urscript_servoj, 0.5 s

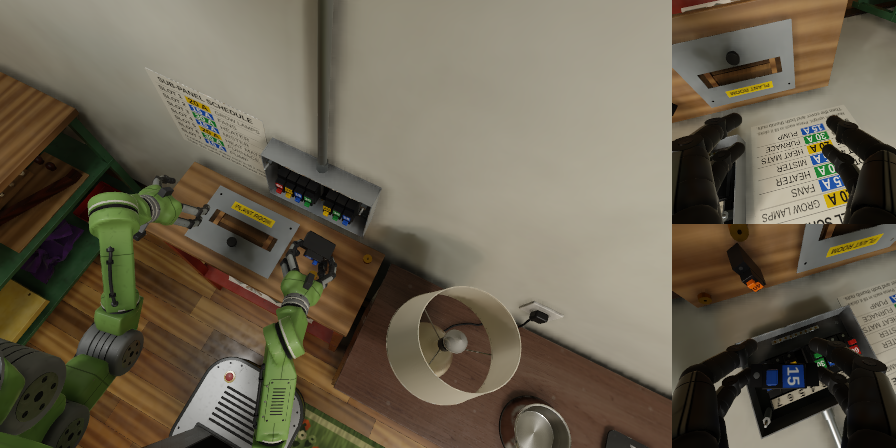R joints -18 -35 51 106 16 -72 -45, 543 -61 1069, 84 22 -49, -5 94 33, 55, tips 18 -36 147, 18 35 146, -18 43 147, -18 -43 147. L joints 11 -26 73 93 50 -134 -63, 512 281 1116, 56 11 -82, 14 97 22, 91, tips 18 53 146, 18 -53 147, -18 -53 147, -18 54 147. Torso joints 760. Base. Camera 296 -211 1972, 36 14 -92, 45 -89 4
servoj([-0.3158, -0.6108, 0.8896, 1.8486, 0.2851, -1.2571, -0.7778]) # right
rq_move(145) # right
set_thumb([0.018, -0.036, 0.147]) # right
set_index([0.018, 0.035, 0.146]) # right
set_middle([-0.018, 0.043, 0.147]) # right
set_ring([-0.018, -0.043, 0.147]) # right
servoj([0.1917, -0.4524, 1.2770, 1.6251, 0.8694, -2.3420, -1.1005]) # left
rq_move(72) # left
set_thumb([0.018, 0.053, 0.146]) # left
set_index([0.018, -0.053, 0.147]) # left
set_middle([-0.018, -0.053, 0.147]) # left
set_ring([-0.018, 0.054, 0.147]) # left
set_torso([0.760])
set_base([0.000, 0.000, 0.0000])

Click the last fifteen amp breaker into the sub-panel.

servoj([-0.2797, -0.5880, 0.8150, 1.8244, 0.3979, -0.9673, -0.6392]) # right
rq_move(144) # right
set_middle([-0.018, -0.002, 0.134]) # right
set_ring([-0.018, 0.002, 0.134]) # right
rq_move(71) # left
set_index([0.018, -0.054, 0.147]) # left
set_middle([-0.018, -0.052, 0.146]) # left
set_ring([-0.018, 0.053, 0.146]) # left
